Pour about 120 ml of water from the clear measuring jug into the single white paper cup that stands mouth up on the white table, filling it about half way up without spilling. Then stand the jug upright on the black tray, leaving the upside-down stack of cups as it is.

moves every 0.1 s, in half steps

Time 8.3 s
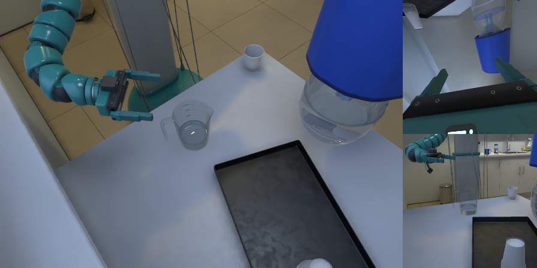C556 R470635366599507491509497600110e401617426

R500498504
R501502506498498504500
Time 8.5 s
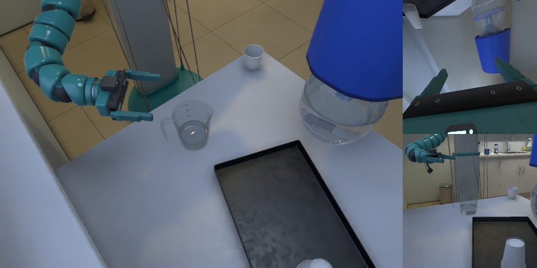C556 R470635366599507491509497600110e401617426

R501508506493498507500
R503516508489494517500
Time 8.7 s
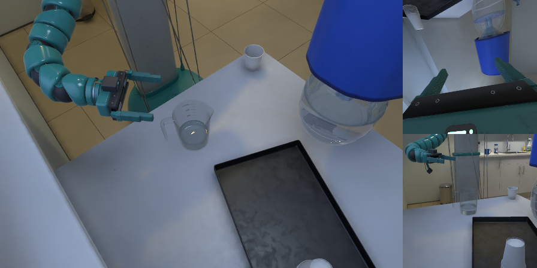C556 R470636366599509492508499600110e402617426

R505528510484490527500
R507538513479486534500
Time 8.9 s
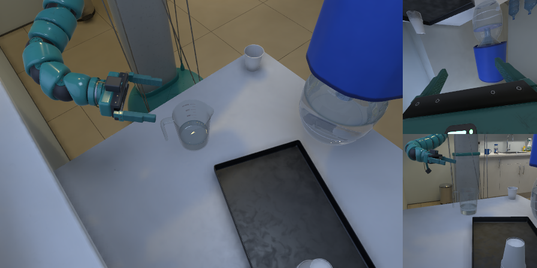C556 R471640368598521495503507600110e404615425

R505546512474482542500
R499548514472478548500
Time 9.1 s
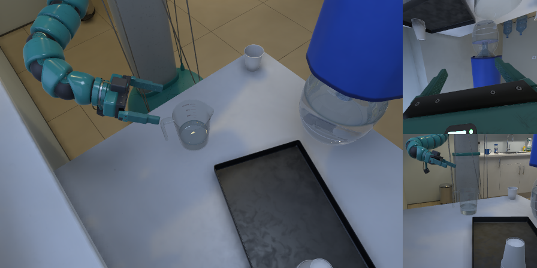C556 R471646369593536499494517598110e408614424

R495548516472476550500
R489548515472474550500
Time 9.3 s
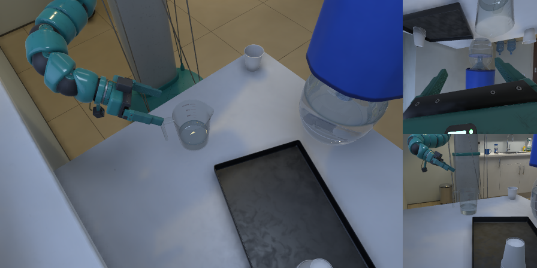C556 R470651370585552502482525595110e414611423

R483546513474472548500
R479544510476468548500e543472488
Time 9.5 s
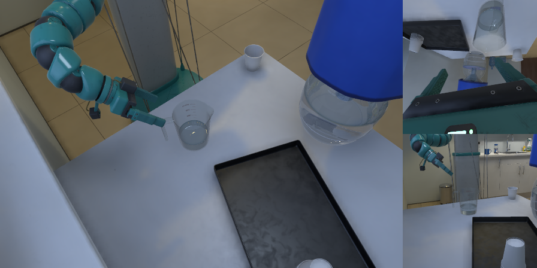C556 R467656371575566505467529590110e420609423

R475542508474466548500
R469538505474464546500
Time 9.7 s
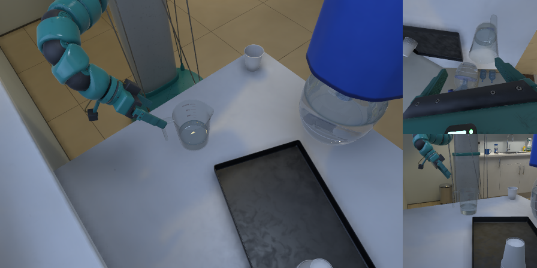C556 R465660371562578507451531582110e425607422

R466536501474464544500
R464534497474462542500
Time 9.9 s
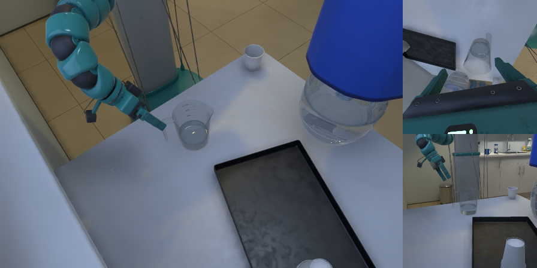C556 R462663371551585507440530574110e430606422

R464534495473458538500
R465530491473456536500
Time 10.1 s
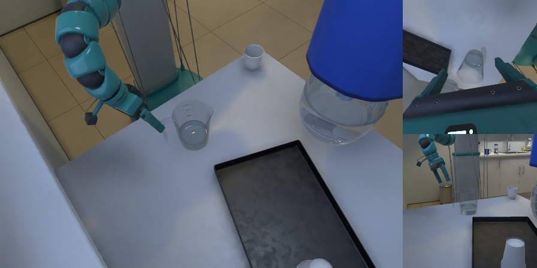C556 R457668370535593504422527557110e435606422

R469528487473454532500
R473526486474452528500
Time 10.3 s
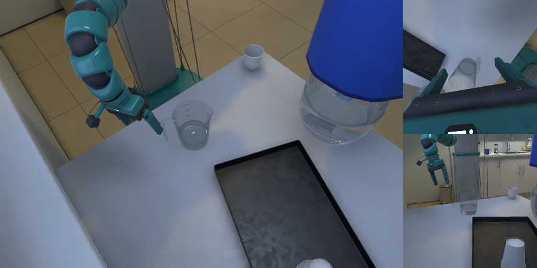C556 R454671368525597500411522541110e439608423

R477524484472450524500
R479522482472448520500
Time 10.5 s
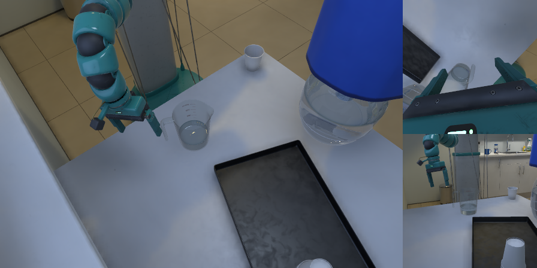C556 R451673366517598495404518521110e441610424

R483520483475446516500
R487518483475444514500e507492515
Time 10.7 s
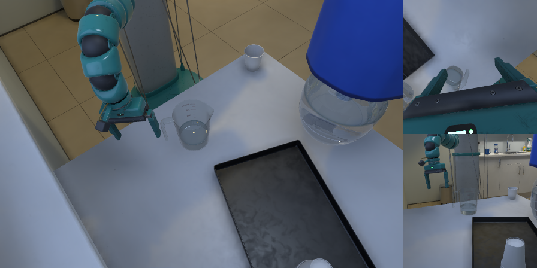C556 R449676364514598489401514500110e442612426

R491514485475444510500
R495506486475440508500
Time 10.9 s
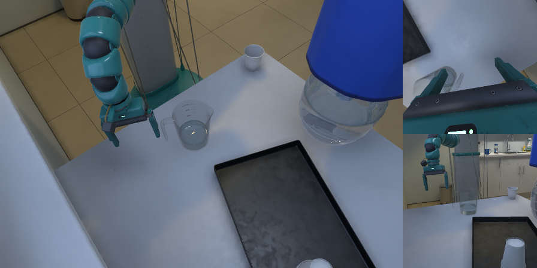C556 R449677362514598484403510478110e443610428

R495512494477442506500
R496512498480442502500
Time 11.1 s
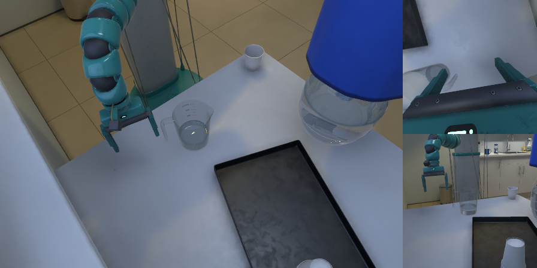C556 R448679361516597479410506457110e443613430

R498510504482442500500
R499506512484442497500e483510511
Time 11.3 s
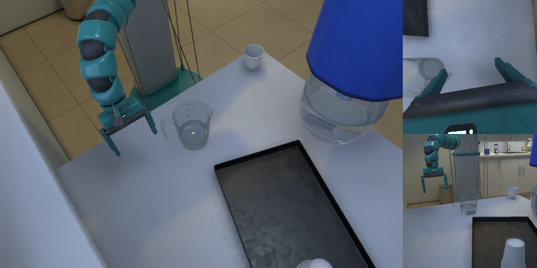C556 R448680362521595477421503439110e442615431

R502504518487442493500
R506504527489440489500
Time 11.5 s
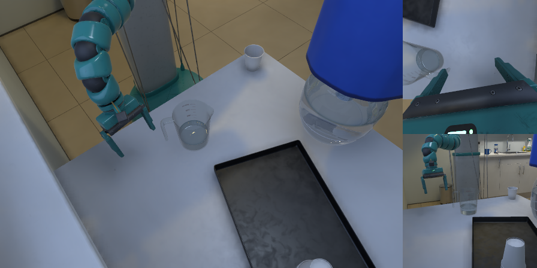C556 R448680363527594478432502427110e440615432

R509502533489440485500
R513500537491442483500
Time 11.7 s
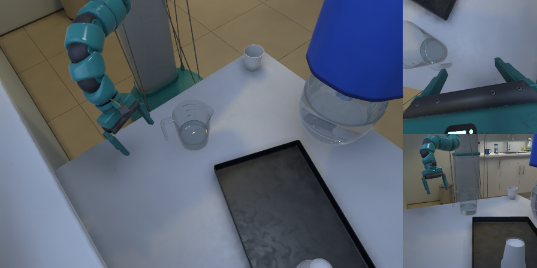C556 R449681367538591482454502411110e437617433

R517498542494442481500
R518498546494442481500
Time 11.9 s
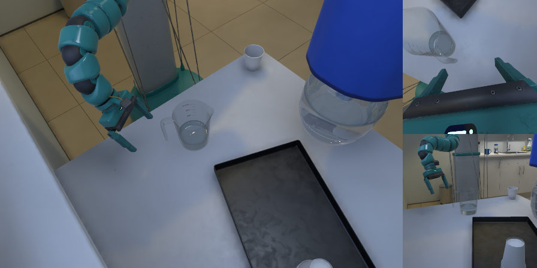C556 R451681372547588489474502403110e433618433

R520496550493442483500
R520496550495446486500
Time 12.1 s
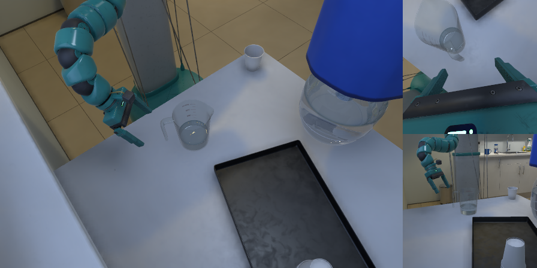C556 R453681377553584497495500400110e430619432

R516496546499454490500
R511496537501464494500e487492485
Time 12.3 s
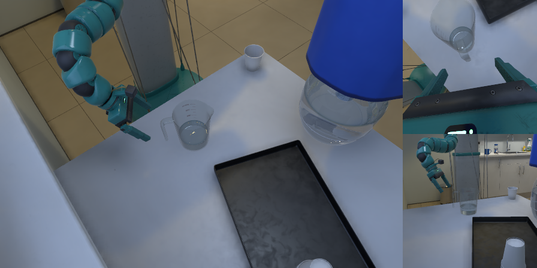C556 R455681380556583504507500400110e428620432

R508496527502476496500
R504498518502486498500
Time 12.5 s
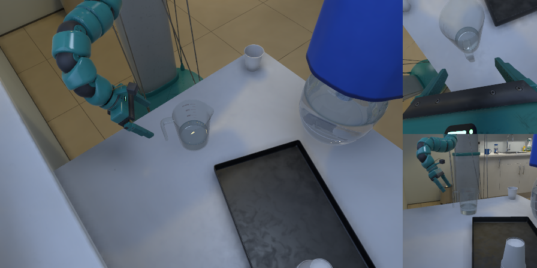C556 R455681383556582509517500401110e428619431

R503498510
hold
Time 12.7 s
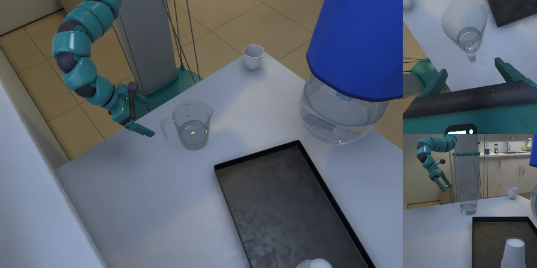C556 R456681384556582511519500402110e428619430

hold
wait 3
R502496504
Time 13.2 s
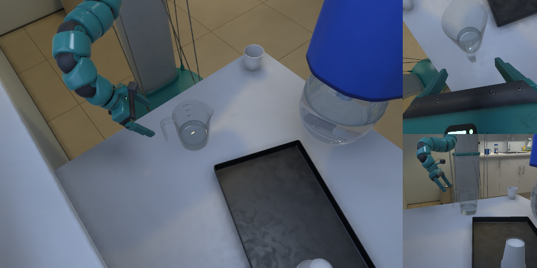C556 R456681384556582511519500402110e428619430

hold
hold
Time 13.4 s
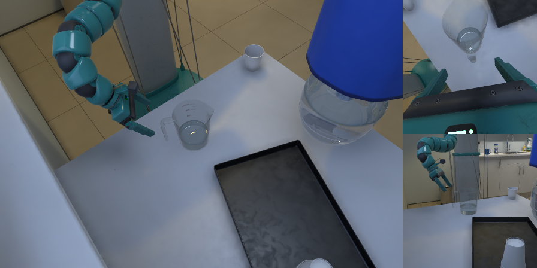C556 R456680384556582511519500402110e428619431

hold
R502504502500500500479
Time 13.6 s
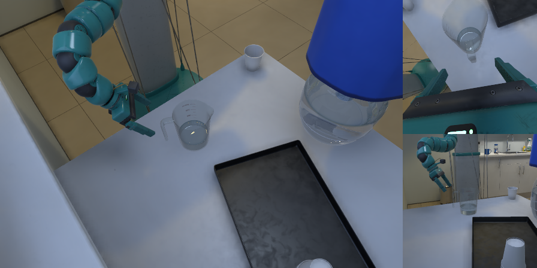C556 R456680384556582511519500402110e428619430

R506510503500500500460
R510518503500500500460
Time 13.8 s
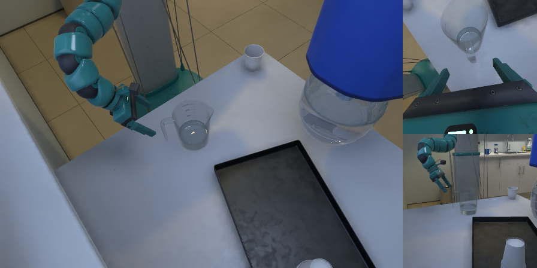C556 R457682384556582511519500402091e428619430

R514528501500500500460
R518540500498500500466
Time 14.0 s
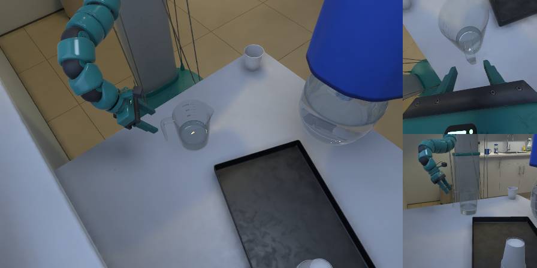C556 R458686384556582512520501402051e428620430

R522548500498500500500
R526550504
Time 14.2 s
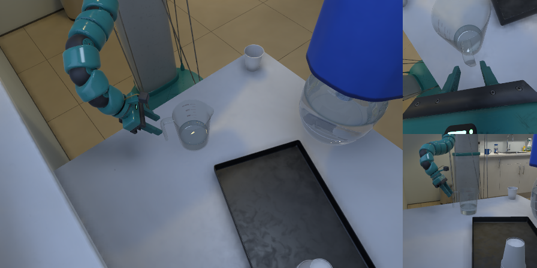C556 R461692384556582512520501402046e426622429

R528546502
R526538504
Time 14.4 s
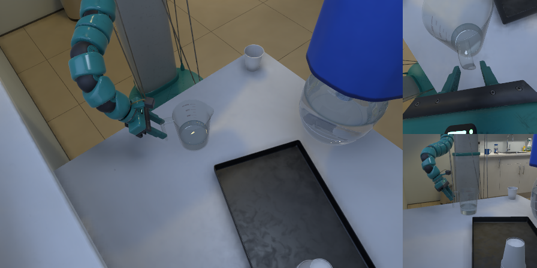C556 R464697384556582512520501402046e425624428

R522530506
R516520503
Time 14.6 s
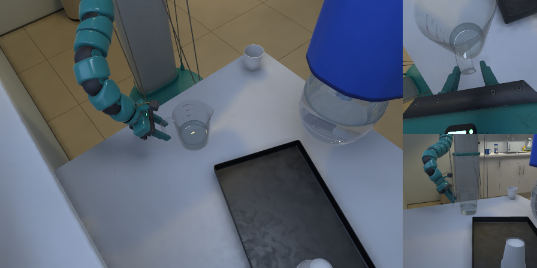C556 R466700385556582512520501402046e425625428

R510512505
hold
